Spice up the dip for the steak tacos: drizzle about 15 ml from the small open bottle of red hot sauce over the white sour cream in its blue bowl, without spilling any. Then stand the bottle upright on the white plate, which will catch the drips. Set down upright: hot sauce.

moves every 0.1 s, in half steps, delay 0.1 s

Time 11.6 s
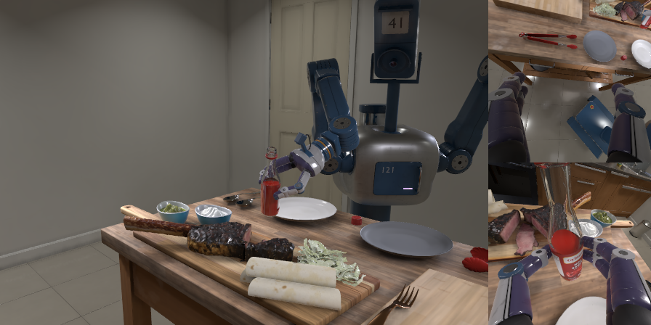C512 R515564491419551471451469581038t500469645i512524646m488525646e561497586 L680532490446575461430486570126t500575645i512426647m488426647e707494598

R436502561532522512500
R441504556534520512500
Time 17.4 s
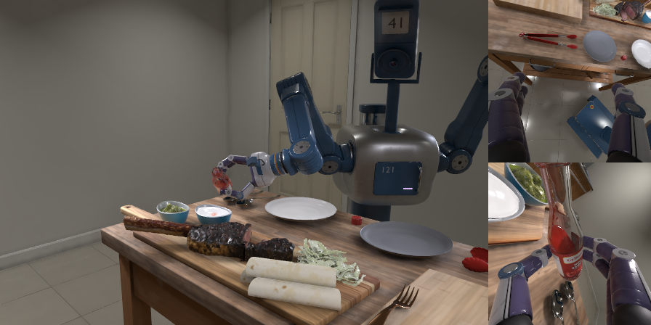C512 R486567519410534527484417553038t500469645i512524646m488524646e540509580 L680532490446575461430486570126t500575645i512426647m488426647e707494598

R523480510462506507500
R524482511464506508500
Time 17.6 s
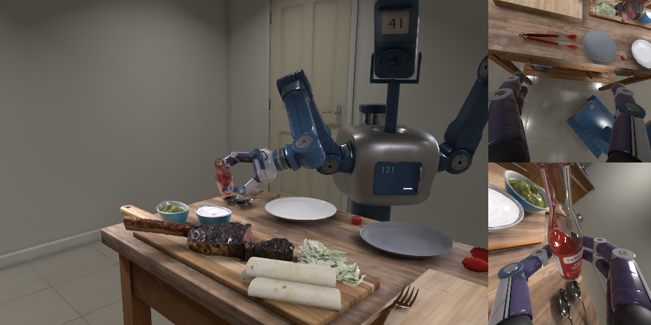C512 R488565519409535523487424564038t500469645i512524646m488524646e540507582 L680532490446575461430486570126t500575645i512426647m488426647e707494598

R528484511466506508500
R532486512464508510500
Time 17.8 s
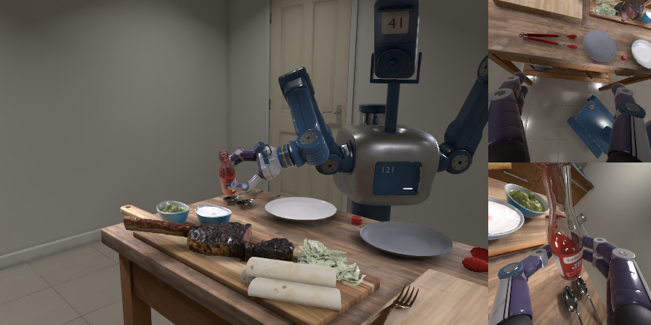C512 R491563519408535519491435576038t500469645i512524646m488524646e543504585 L680532490446575461430486570126t500575645i512426647m488426647e707494598

R536488513464512510500
R541490511466514510500
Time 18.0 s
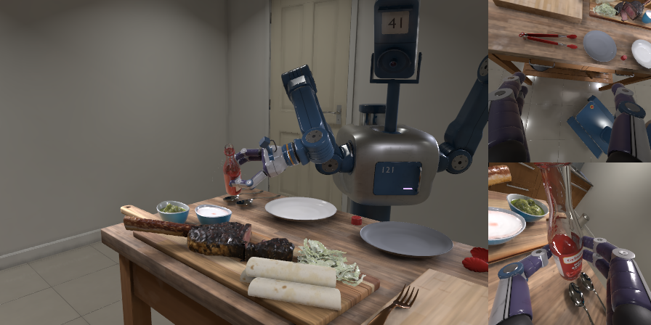C512 R494562520408535517494443582038t500469645i512524646m488524646e545503586 L680532490446575461430486570126t500575645i512426647m488426647e707494598

R545490510468514510500
R549492511468516508500
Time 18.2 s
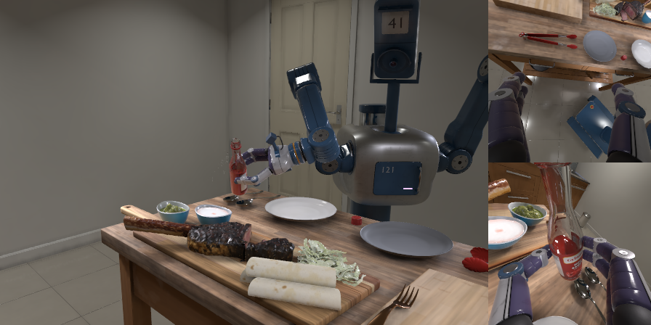C512 R499561521407533518501456590038t500469645i512524646m488524646e552500585 L680532490446575461430486570126t500575645i512426647m488426647e707494598

R554494514468518508500
R558494515470520509500
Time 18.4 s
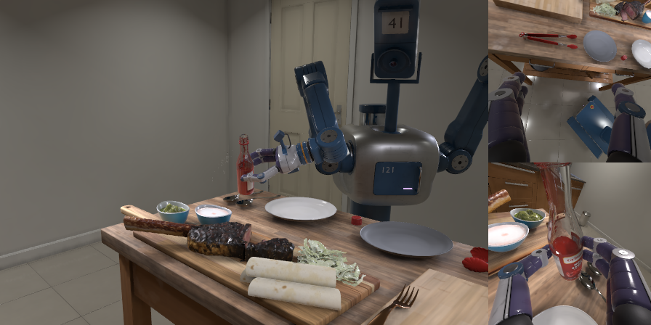C512 R503561521407532519506464593038t500469645i512524646m488524646e555499585 L680532490446575461430486570126t500575645i512426647m488426647e707494598

R563496513470522509500
R563496512472524507500
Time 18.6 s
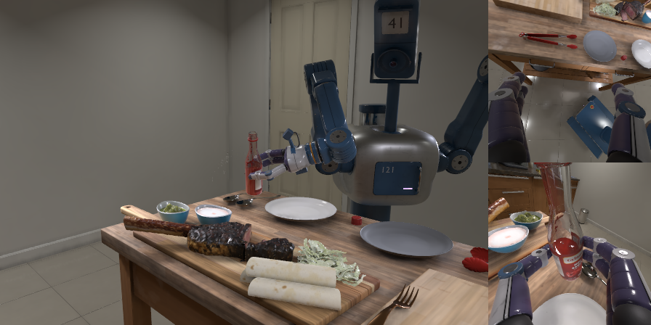C512 R509561523408532521514475596038t500469645i512524646m488524646e562498583 L680532490446575461430486570126t500575645i512426647m488426647e707494598

R569500513473528505500
R570502515477530504500
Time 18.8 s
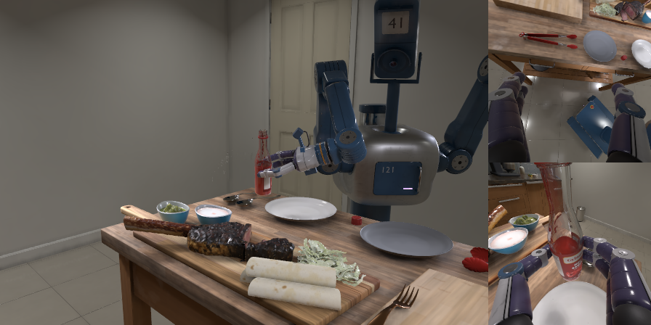C512 R516560523409531526522486596038t500469645i512524646m488524646e569498582 L680532490446575461430486570126t500575645i512426647m488426647e707494598

R572510515481532503500
R570518515486532501500
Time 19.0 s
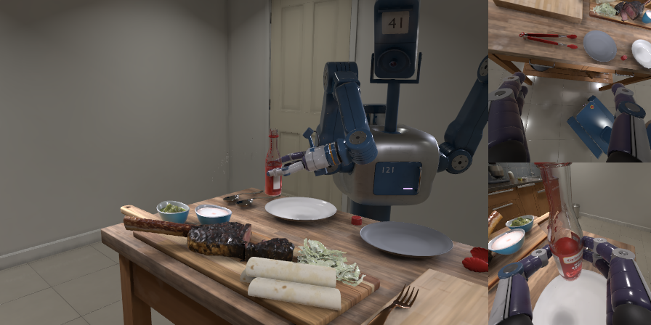C512 R523561525411532532532494594038t500469645i512524646m488524646e576499580 L680532490446575461430486570126t500575645i512426647m488426647e707494598

R557532512490526500500
R543542510494520499500
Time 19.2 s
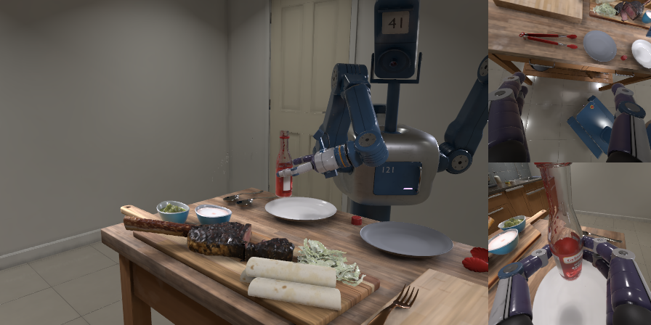C512 R531563526415533540543500590038t500469645i512524646m488524646e582501577 L680532490446575461430486570126t500575645i512426647m488426647e707494598

R523538508498512500500
R509528506
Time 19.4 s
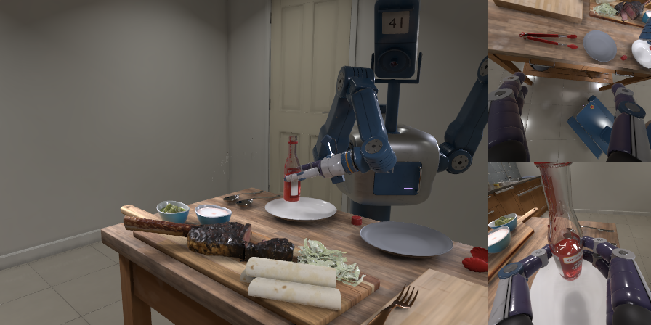C512 R535567527418534546549502587038t500469645i512524646m488524646e585503573 L680532490446575461430486570126t500575645i512426647m488426647e707494598

R503514505500502498500
hold
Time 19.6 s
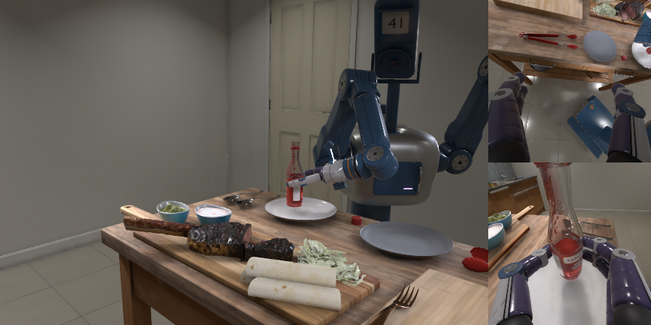C512 R537571527419534547551502586038t500469645i512524646m488524646e586505571 L680532490446575461430486570126t500575645i512426647m488426647e707494598

hold
hold
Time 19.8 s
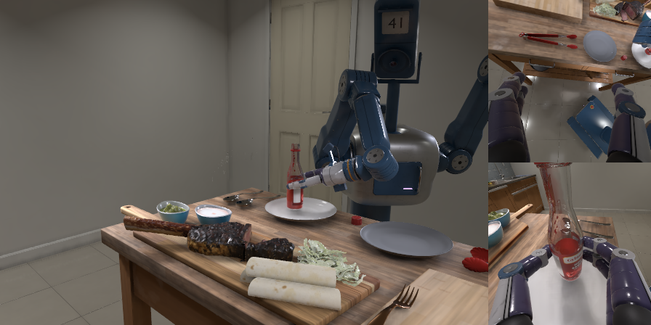C512 R537572527419535548552502586038t500469645i512524646m488524646e585505571 L680532490446575461430486570126t500575645i512426647m488426647e707494598

hold
hold
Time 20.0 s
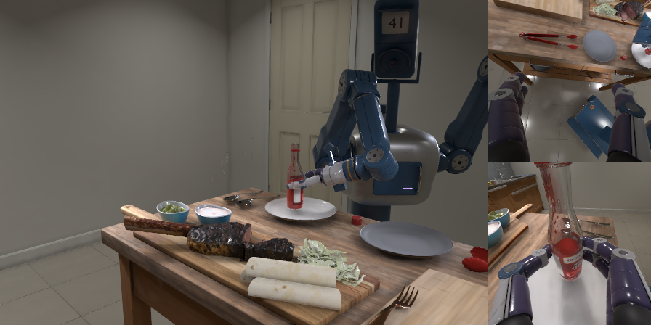C512 R537571527419535548552502586038t500469645i512524646m488524646e585505571 L680532490446575461430486570126t500575645i512426647m488426647e707494598

R500498502
hold
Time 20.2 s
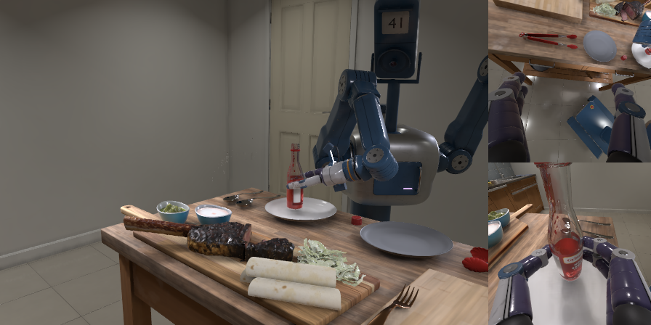C512 R537571527419535548552502586038t500469645i512524646m488524646e585505571 L680532490446575461430486570126t500575645i512426647m488426647e707494598

hold
hold
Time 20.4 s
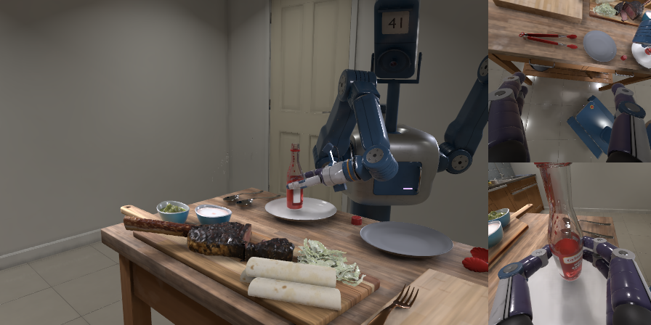C512 R537572527419535548552502586038t500469645i512524646m488524646e585505571 L680532490446575461430486570126t500575645i512426647m488426647e707494598

R501498504
R501502504
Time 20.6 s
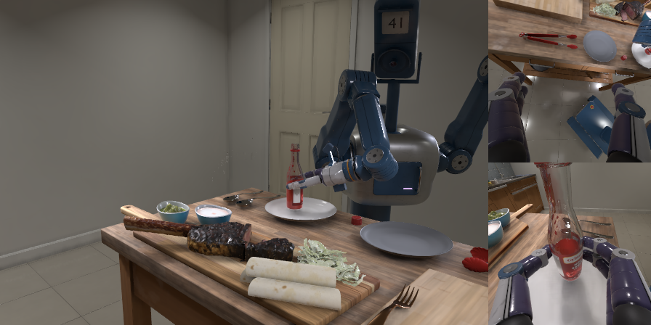C512 R537572527419535548552502586038t500469645i512524646m488524646e585505571 L680532490446575461430486570126t500575645i512426647m488426647e707494598

R502506502
R502508502
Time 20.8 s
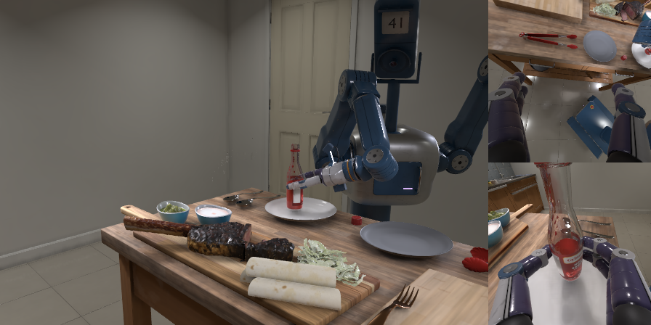C512 R537572527419535548552502586038t500469645i512524646m488524646e585505571 L680532490446575461430486570126t500575645i512426647m488426647e707494598

R501508504
R501508504
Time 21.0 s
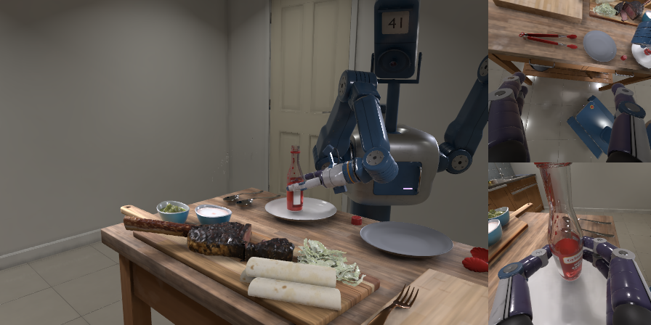C512 R537573527419535548552502586038t500469645i512524646m488524646e585506570 L680532490446575461430486570126t500575645i512426647m488426647e707494598

R501508504
R500508502
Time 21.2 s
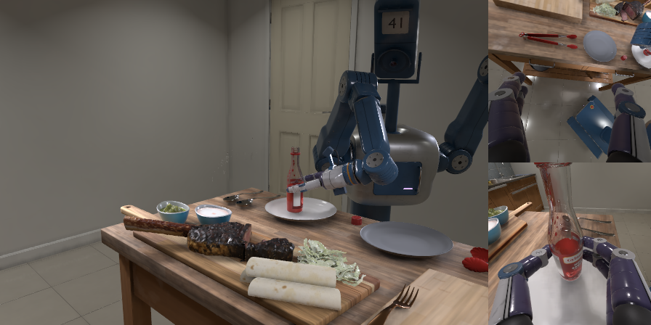C512 R537574527419535548552502586038t500469645i512524646m488524646e585506570 L680532490446575461430486570126t500575645i512426647m488426647e707494598

R499508504
R499498504 L499500504
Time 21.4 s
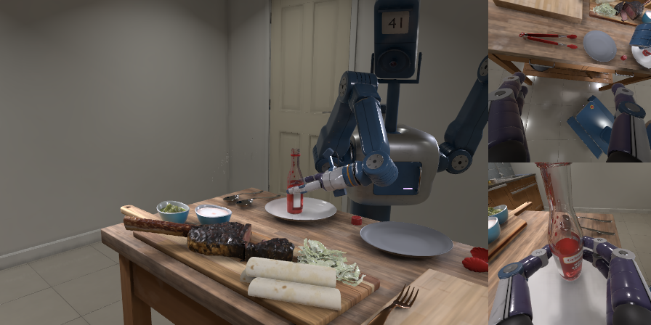C512 R537575527419534548552502586038t500469645i512524646m488525646e585506569 L680532490446575461430486570126t500575645i512426647m488426647e707494598

hold
hold
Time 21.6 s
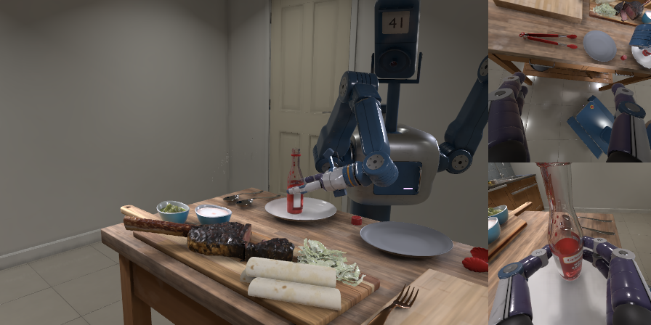C512 R537575527419534548552502586038t500469645i512524646m488524646e585506569 L680532490446575461430486570126t500575645i512426647m488426647e707494598

hold
hold
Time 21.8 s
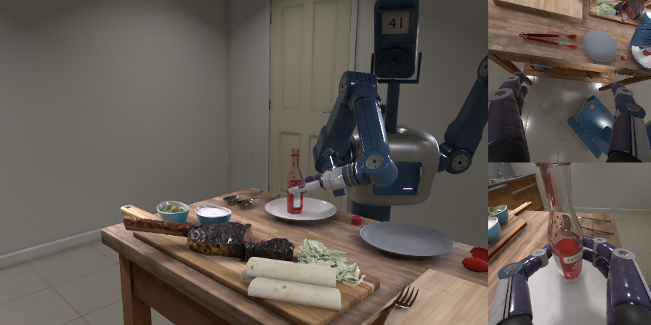C512 R537575527419535548552502586038t500469645i512524646m488525646e585506569 L680532490446575461430486570126t500575645i512426647m488426647e707494598

hold
Rt500514497i500489497m500488497
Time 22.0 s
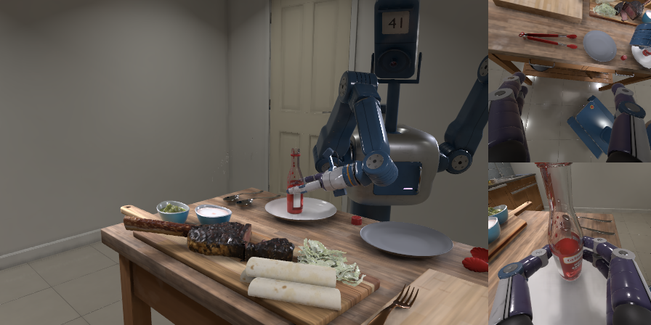C512 R537575527419535548552502586038t500469645i512524646m488525646e585506569 L680532490446575461430486570126t500575645i512426647m488426647e707494598

Rt500503499i500497499m500497499
Rt500498500i500501500m500501500
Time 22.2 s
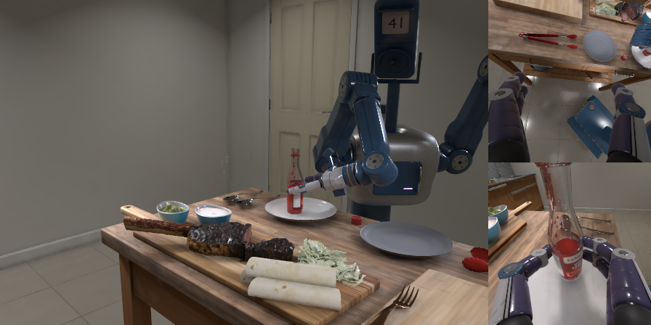C512 R537575527419535548552502586039t500468645i512524647m488525646e585506569 L680532490446575461430486570126t500575645i512426647m488426647e707494598

Rt500497500i500503500m500504500
Rt500494500i500509500m500509500
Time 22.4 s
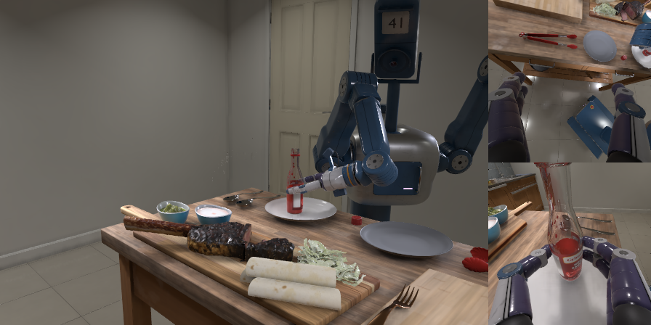C512 R537575527419535548552502586041t500467645i512525647m488526646e585506569 L680532490446575461430486570126t500575645i512426647m488426647e707494598

Rt500490500i500515500m500514500
Rt500494500i500511500m500510500
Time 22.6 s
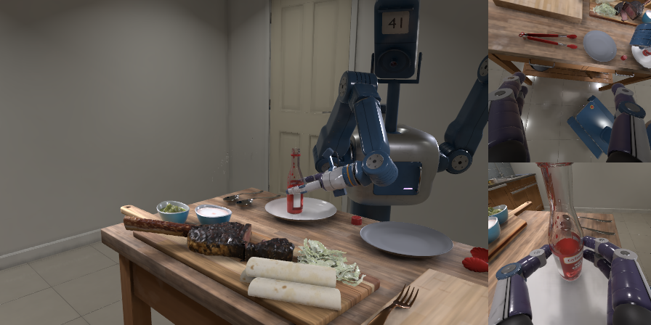C512 R537575527419535548552502586046t500465645i512528647m488529647e585506569 L680532490446575461430486570126t500575645i512426647m488426647e707494598

Rt500499501i500506500m500505500
R504498503t500495501i500508500m500508500
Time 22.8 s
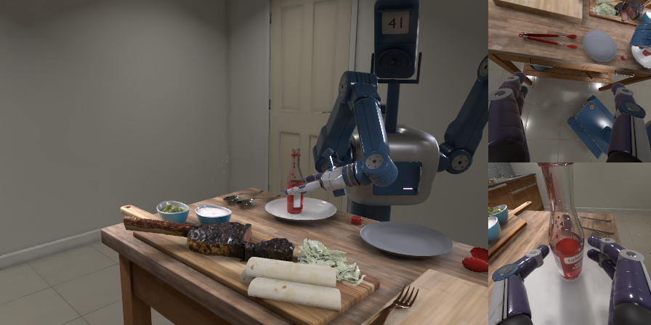C512 R537575527419535548552502586061t500459645i512537647m488537647e585506569 L680532490446575461430486570126t500575645i512426647m488426647e707494598

R509496498t500486500i500516500m500516500
R518490493
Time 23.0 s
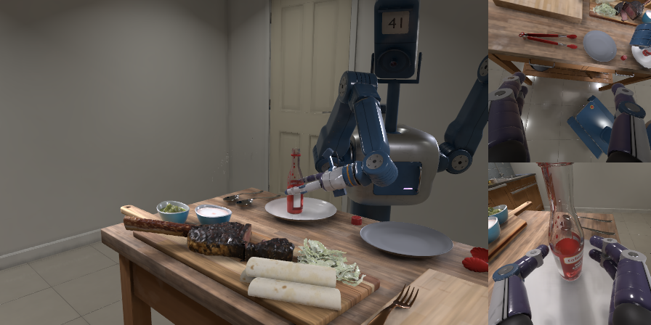C512 R537575527419535548552502586063t500459646i512539647m488539647e585506569 L680532490446575461430486570126t500575645i512426647m488426647e707494598

R529476487
R538460483
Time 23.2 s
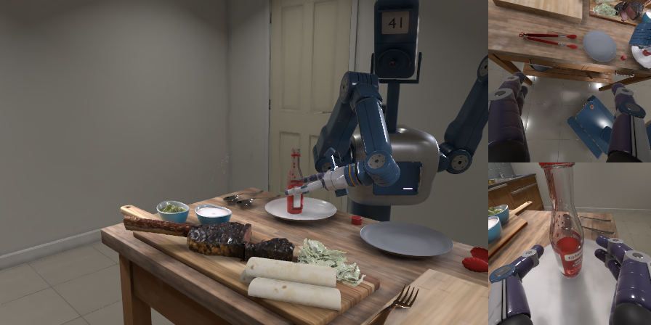C512 R538574526419535548552502586084t500448646i512550647m488550647e587507569 L679532490446575461430486570126t500575645i512426647m488426647e707494598

R542438479
R540422481
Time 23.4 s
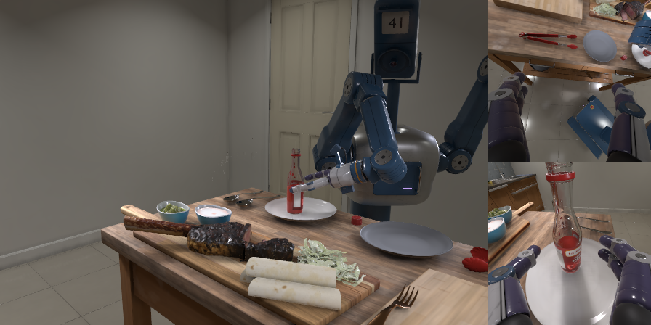C512 R542571524419535548552502586091t500445645i512553647m488553647e590507569 L680532490446575461430486570126t500575645i512426647m488426647e707494598

R533412486
R528410489
